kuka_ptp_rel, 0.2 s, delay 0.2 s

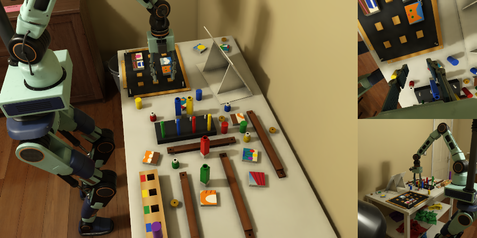R joints 12 27 19 115 -17 41 -71, 462 14 909, -1 -5 -100, 100 -2 -1, 57. Torso joints 357. Base. Camera 383 -996 1730, 9 68 -73, 98 -17 -4

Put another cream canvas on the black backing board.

PTP_REL {A1 2.25, A2 3.97, A3 -0.88, A4 -9.22, A5 -0.34, A6 4.94, A7 -4.16}
